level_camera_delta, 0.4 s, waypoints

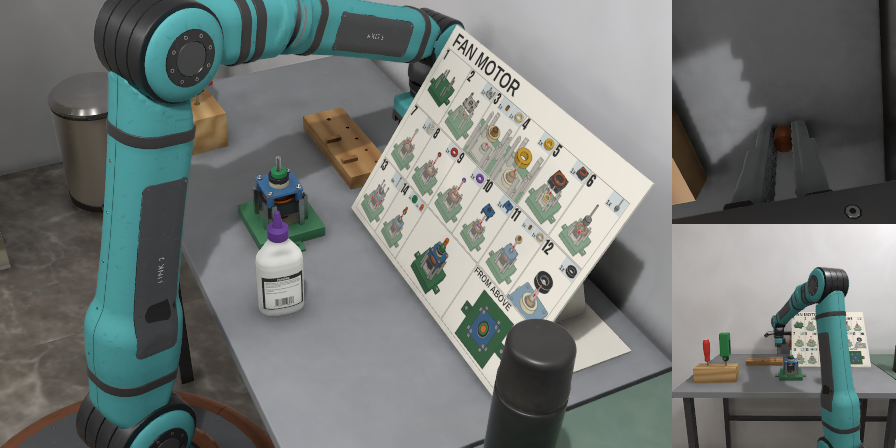R 159 874 1297, 0 100 0, 91 0 41, 14. Camera 889, 0 62 78, 100 0 0

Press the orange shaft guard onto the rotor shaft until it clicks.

R492488504499499500486
